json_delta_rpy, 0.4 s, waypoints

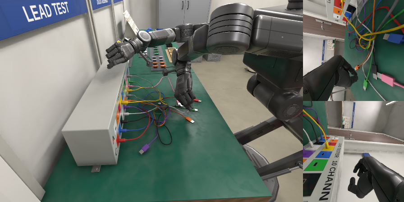R 727 37 194, 84 33 -42, -17 91 37, 6, tips 17 31 106, 18 62 108, 6 43 74, -10 40 66, -21 39 59. L 397 102 36, -48 34 -81, -57 -82 0, 0, tips 15 -39 124, 17 -50 125, 6 -44 70, -10 -41 63, -21 -39 57. Base. Camera 572 622 431, -2 -83 -56, -100 4 -2

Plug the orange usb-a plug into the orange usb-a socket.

{"right": {"position": {"x": 0.0, "y": -0.2, "z": -0.1}, "grip": 0.06, "thumb": {"thumb_x": 0.1, "thumb_y": -0.6, "thumb_z": 0.1}, "index": {"index_x": 0.1, "index_y": 0.1, "index_z": -0.3}, "middle": {"middle_x": -0.3, "middle_y": 0.0, "middle_z": -0.4}, "ring": {"ring_x": 0.0, "ring_y": 0.0, "ring_z": 0.2}, "little": {"little_x": 0.5, "little_y": 0.1, "little_z": -0.4}}, "left": {"position": {"x": 5.2, "y": 11.0, "z": 6.4}, "rotation": {"roll": 0.0, "pitch": 0.1, "yaw": -5.5}, "thumb": {"thumb_x": 0.0, "thumb_y": -4.0, "thumb_z": -1.0}, "index": {"index_x": 0.0, "index_y": 4.0, "index_z": -1.0}, "middle": {"middle_x": 0.0, "middle_y": 0.0, "middle_z": -2.2}, "ring": {"ring_x": 0.0, "ring_y": -1.0, "ring_z": -2.0}, "little": {"little_x": -0.1, "little_y": -1.0, "little_z": -1.2}}, "base": {"forward": 0.2, "left": 0.0, "turn_left": 0.0}}
